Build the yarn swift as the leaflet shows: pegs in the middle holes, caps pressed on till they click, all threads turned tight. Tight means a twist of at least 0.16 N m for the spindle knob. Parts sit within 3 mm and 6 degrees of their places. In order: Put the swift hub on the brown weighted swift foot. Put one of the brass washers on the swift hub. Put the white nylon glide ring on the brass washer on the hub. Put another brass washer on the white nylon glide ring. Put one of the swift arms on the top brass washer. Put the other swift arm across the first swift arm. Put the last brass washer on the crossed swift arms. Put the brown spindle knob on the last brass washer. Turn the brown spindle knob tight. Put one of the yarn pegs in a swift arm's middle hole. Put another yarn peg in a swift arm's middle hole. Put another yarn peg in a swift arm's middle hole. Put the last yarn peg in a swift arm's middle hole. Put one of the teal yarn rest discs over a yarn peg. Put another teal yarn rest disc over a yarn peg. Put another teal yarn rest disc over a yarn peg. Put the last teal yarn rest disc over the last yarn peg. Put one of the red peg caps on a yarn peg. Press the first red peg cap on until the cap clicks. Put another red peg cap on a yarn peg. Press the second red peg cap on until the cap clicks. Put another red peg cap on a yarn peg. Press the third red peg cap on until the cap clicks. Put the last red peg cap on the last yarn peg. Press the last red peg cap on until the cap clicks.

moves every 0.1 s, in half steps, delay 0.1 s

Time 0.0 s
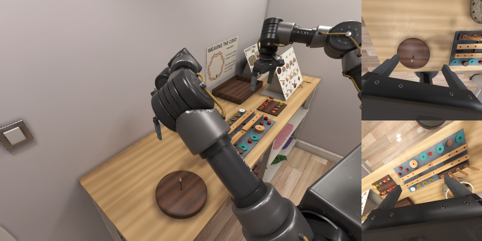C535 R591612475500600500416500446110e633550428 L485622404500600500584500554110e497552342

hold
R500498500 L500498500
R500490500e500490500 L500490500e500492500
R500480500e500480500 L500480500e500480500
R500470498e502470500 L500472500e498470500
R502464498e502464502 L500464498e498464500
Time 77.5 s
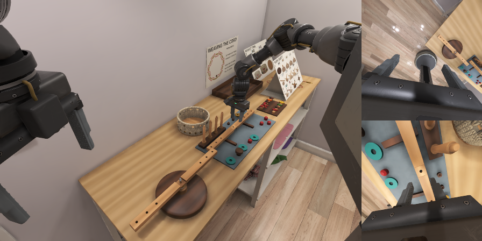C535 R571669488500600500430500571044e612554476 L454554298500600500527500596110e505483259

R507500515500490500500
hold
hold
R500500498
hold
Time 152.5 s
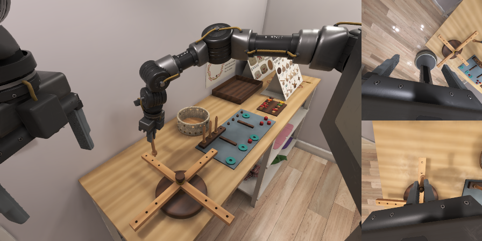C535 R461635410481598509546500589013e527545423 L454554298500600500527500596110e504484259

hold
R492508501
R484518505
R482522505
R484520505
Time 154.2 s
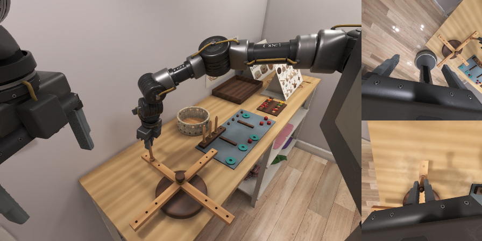C535 R457646411481598509546500589013e525554416 L454554298500600500527500596110e504484259

hold
hold
R500500500500500500514
hold
hold
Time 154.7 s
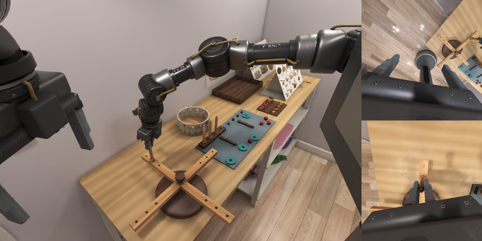C535 R457646411481598509546500589019e525554416 L454554298500600500527500596110e504484259

hold
R500488500
R500468500
R504442500
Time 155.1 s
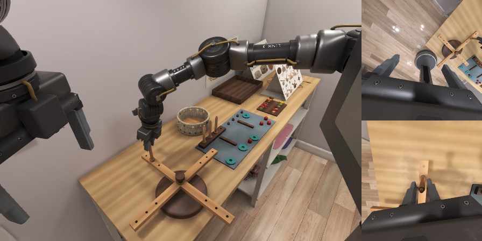C535 R457645411481598509546500589027e525552417 L454554298500600500527500596110e504484259

R510420499
R532420498
R568446503
R591480519
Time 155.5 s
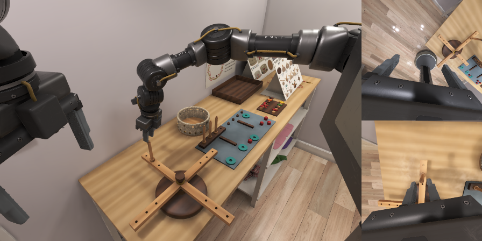C535 R461630411481598510546500589027e529542427 L454554298500600500527500596110e504484259

R595504541
R590522559e562500585
R583532566
R579532566
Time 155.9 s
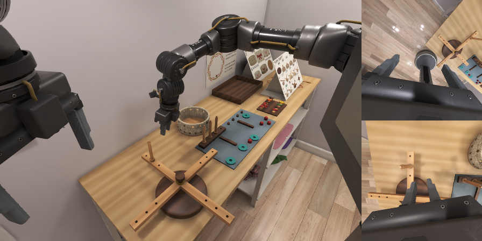C535 R479632420481598510546500589027e542541445 L454554298500600500527500596110e505484259

R579532568
R579532568
R579532568
R577532568
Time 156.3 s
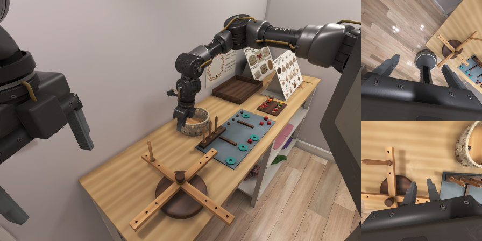C535 R495638434481598509546500589027e557545458 L454554298500600500527500596110e505484259

R577532568
R575532568
R574530563e575506538
R564526553
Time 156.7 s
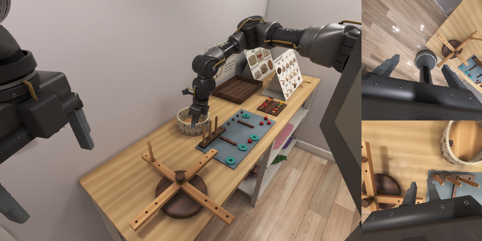C535 R511645448481598509546500589027e573548468 L454554298500600500527500596110e505484259

R547518540
R528510524
hold
hold
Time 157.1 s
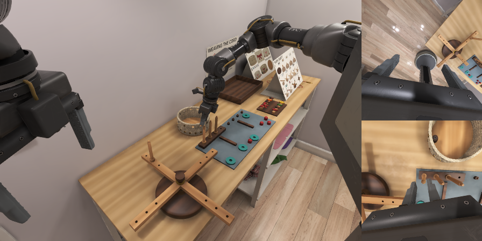C535 R520648455481598509546500589027e581549471 L455554298500600500527500596110e505484259

hold
hold
R500514500
R500530498
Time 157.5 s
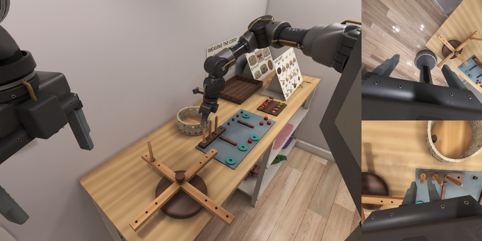C535 R520648455481598509546500589027e580549471 L454554298500600500527500596110e505484259

R500542498
R498542500
R500540500
R500536500
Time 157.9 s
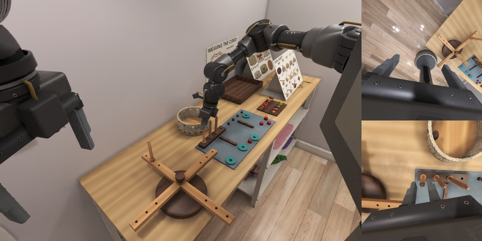C535 R519657455481598509546500589027e578554470 L454554298500600500527500596110e505484259

R502528498
R500518498
R502508500
R500502500
